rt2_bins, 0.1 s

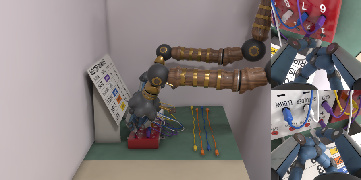R 726 -175 92, 39 40 -83, 59 59 56, 0, tips 0 17 151, 14 -1 179, 0 -24 111, -14 0 179. L 725 101 89, 39 -39 -83, -59 59 -56, 0, tips 0 -17 150, 12 0 178, 0 25 111, -15 0 179. Base. Camera 522 1474 600, 14 -96 -25, -99 -12 -6

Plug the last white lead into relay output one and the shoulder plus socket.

0 127 126 126 128 128 128 255 128 128 128 128 128 128 128 128 128 128 128 128 128 128 126 122 122 128 254 128 128 128 128 128 128 128 128 128 128 128 128 128 128 128
